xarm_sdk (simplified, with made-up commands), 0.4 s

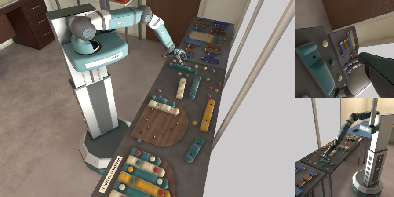R 74 722 83, 43 33 -84, -56 82 4, 57, tips 15 11 124, 21 83 125, 4 83 125. Base. Camera 938 -219 997, -55 38 -74, 55 83 2
arm.set_servo_cartesian([73.8, 721.6, 83.0, 177.1, 32.7, -147.2])
arm.set_gripper_position(507)
arm.move_thumb(14.8, 10.6, 124.2)
arm.move_index(21.3, 83.1, 125.4)
arm.move_middle(4.1, 82.6, 125.0)
base.move(0.0, 0.0, 0.0)

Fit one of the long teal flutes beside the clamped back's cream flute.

arm.set_servo_cartesian([73.2, 722.2, 48.3, 177.1, 32.7, -147.2])
arm.set_gripper_position(513)
arm.move_thumb(15.0, 10.2, 124.2)
arm.move_index(21.3, 83.0, 125.4)
arm.move_middle(4.1, 82.7, 125.0)
base.move(-0.1, 0.0, 0.0)
